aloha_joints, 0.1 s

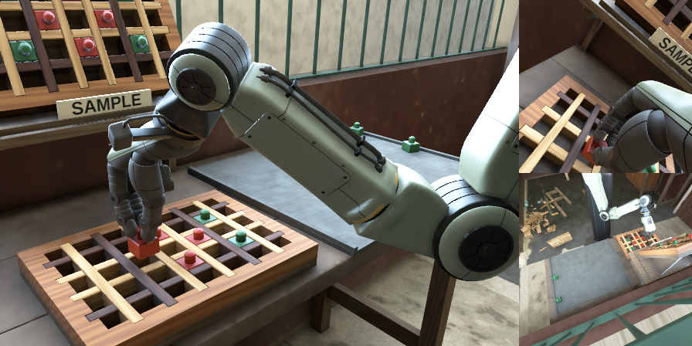R joints -82 12 115 -27 -98 36, 230 501 92, 2 1 -100, 82 57 2, 6, tips 19 43 148, 30 68 150, 8 69 149, -14 52 68. Torso joints 578. Base. Camera -332 433 393, 92 -14 -37, -15 -99 3
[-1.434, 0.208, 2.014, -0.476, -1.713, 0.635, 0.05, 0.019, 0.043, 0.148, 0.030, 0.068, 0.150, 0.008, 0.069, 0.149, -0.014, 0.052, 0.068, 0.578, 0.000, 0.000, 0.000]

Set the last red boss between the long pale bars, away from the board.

[-1.434, 0.205, 2.007, -0.473, -1.707, 0.652, 0.00, 0.020, 0.051, 0.146, 0.030, 0.064, 0.149, 0.008, 0.066, 0.148, -0.014, 0.052, 0.068, 0.578, 0.000, 0.000, 0.000]
